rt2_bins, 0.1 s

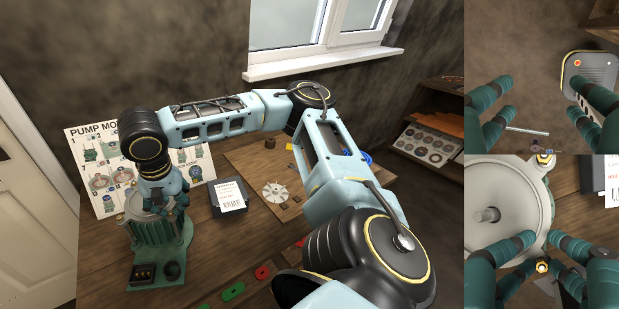R 418 -204 189, 13 -12 -98, -66 -75 0, 10, tips 18 -13 131, 19 13 131, -19 14 131, -19 -14 131. L 303 400 241, 0 0 -100, 0 -100 0, 56, tips 19 36 131, 19 -36 131, -19 -37 131, -19 36 131. Base. Head -49 37. Camera 109 -65 574, 52 -60 -61, -76 -65 0

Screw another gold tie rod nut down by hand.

0 128 128 128 128 128 128 254 128 129 128 128 127 128 128 130 127 128 127 128 128 128 128 128 128 128 127 128 128 128 128 128 128 128 128 128 128 128 128 128 128 128 128 128
